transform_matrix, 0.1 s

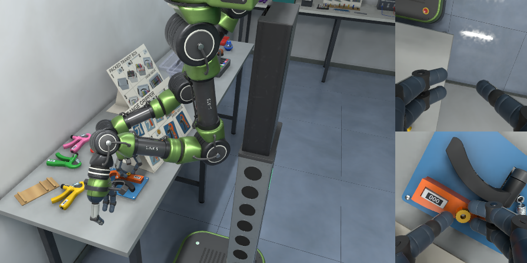R 401 90 52, 1 2 -100, 78 62 2, 17, tips 0 -18 146, 12 16 146, -12 17 147. L 276 451 223, 0 -2 -100, -11 99 -2, 33, tips 0 26 146, 12 -24 146, -12 -24 146. Base. Camera -203 1043 1035, 25 -78 -57, -95 -32 3
right matrix: -0.620 0.785 0.008 0.401 0.785 0.620 0.019 0.090 0.010 0.018 -1.000 0.052; gripper: 0.017; thumb: 0.000 -0.018 0.146; index: 0.012 0.016 0.146; middle: -0.012 0.017 0.147
left matrix: -0.994 -0.107 -0.001 0.276 -0.107 0.994 -0.017 0.451 0.003 -0.016 -1.000 0.223; gripper: 0.033; thumb: 0.000 0.026 0.146; index: 0.012 -0.024 0.146; middle: -0.012 -0.024 0.146
base: 0.000 0.000 0.000

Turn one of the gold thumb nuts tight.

right matrix: -0.941 0.337 0.007 0.403 0.338 0.941 0.014 0.089 -0.002 0.015 -1.000 0.053
